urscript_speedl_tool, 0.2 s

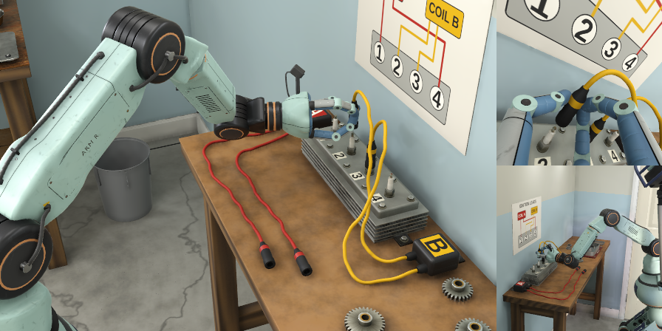R 194 691 1178, 100 0 -1, -1 1 -100, 8, tips 0 -20 145, 4 7 139, -2 8 138. Base. Camera 859, -2 57 82, 100 3 0

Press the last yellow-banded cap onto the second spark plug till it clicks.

speedl(in_tool([-0.007, -0.001, 0.003, 0.00, 0.01, -0.04]), a=5)
rq_move(195)
set_thumb([0.000, 0.000, 0.000])
set_index([0.000, 0.000, 0.000])
set_middle([0.000, 0.000, 0.000])
set_base([0.000, 0.000, 0.00])
